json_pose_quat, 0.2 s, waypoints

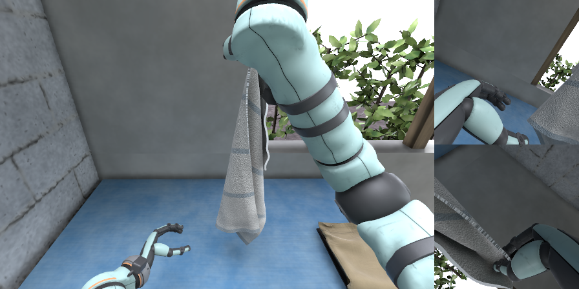R 561 -74 1466, 81 -56 -17, 57 82 0, 0, tips 15 32 104, 18 43 104, 3 39 105. L 466 92 1036, 40 -87 -28, -91 -42 0, 50, tips 12 -8 105, 18 -71 105, 3 -71 105. Base. Head 0 26. Camera 104 1 1503, 88 0 -47, 0 -100 0
{"right": {"position": [0.561, -0.074, 1.466], "rotation": [0.614, 0.230, 0.730, -0.193], "gripper": 0.000, "thumb": [0.015, 0.032, 0.104], "index": [0.018, 0.043, 0.104], "middle": [0.003, 0.039, 0.105]}, "left": {"position": [0.466, 0.092, 1.036], "rotation": [0.324, 0.673, -0.431, 0.507], "gripper": 0.050, "thumb": [0.012, -0.008, 0.105], "index": [0.018, -0.071, 0.105], "middle": [0.003, -0.071, 0.105]}, "base": [0.000, 0.000, 0.000], "head": [0.002, 0.449]}

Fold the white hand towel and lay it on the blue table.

{"right": {"position": [0.563, -0.074, 1.465], "rotation": [0.614, 0.229, 0.730, -0.193], "thumb": [0.020, 0.072, 0.078], "index": [0.016, 0.019, 0.089], "middle": [0.005, 0.025, 0.096]}, "left": {"position": [0.467, 0.091, 1.035], "rotation": [0.324, 0.673, -0.431, 0.506]}}
